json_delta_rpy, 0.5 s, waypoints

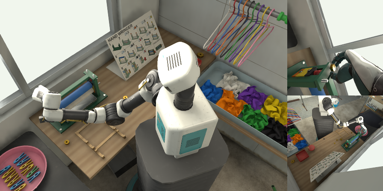R 535 -468 204, -17 -52 -84, 80 -57 19, 26, tips 15 28 124, 25 70 125, 6 68 125, -10 43 56, -22 42 50. Base. Camera 302 469 1255, -19 -59 -78, -95 31 0

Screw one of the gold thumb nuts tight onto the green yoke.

{"arm": {"position": {"x": 0.4, "y": -2.4, "z": 0.9}, "rotation": {"roll": 20.0, "pitch": -7.8, "yaw": -1.5}, "grip": 0.29, "thumb": {"thumb_x": 0.0, "thumb_y": -2.0, "thumb_z": 0.0}, "index": {"index_x": -1.0, "index_y": -1.0, "index_z": 0.0}, "middle": {"middle_x": 0.0, "middle_y": 1.0, "middle_z": 0.0}, "ring": {"ring_x": 0.1, "ring_y": -2.2, "ring_z": 7.9}, "little": {"little_x": 1.1, "little_y": -2.4, "little_z": 4.3}}, "base": {"forward": 0.1, "left": 0.1, "turn_left": 0.0}}
